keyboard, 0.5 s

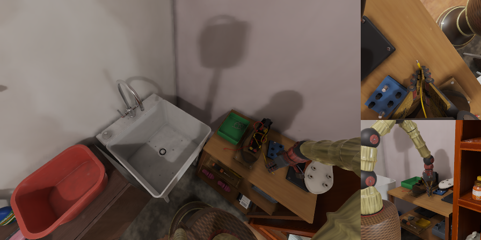R 542 804 222, 1 100 1, -97 1 -24, 2. Base. Head 39 54. Camera 841, 0 81 59, 100 0 0

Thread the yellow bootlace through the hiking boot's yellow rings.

> d35 r48 w21 e36 x2
